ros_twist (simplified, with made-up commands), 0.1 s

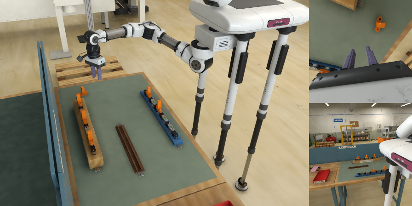R 791 -181 993, 0 1 -100, 53 -85 -1, 32. Base. Camera 997 1178 1738, -31 -76 -57, -93 37 1

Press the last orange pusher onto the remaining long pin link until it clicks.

twist: {linear: {x: 0.200, y: -0.113, z: -0.063}, angular: {x: -0.06, y: 0.04, z: -0.63}}
gripper: {position: 0.032}
cmd_vel: {linear: {x: 0.000, y: 0.000}, angular: {z: 0.00}}
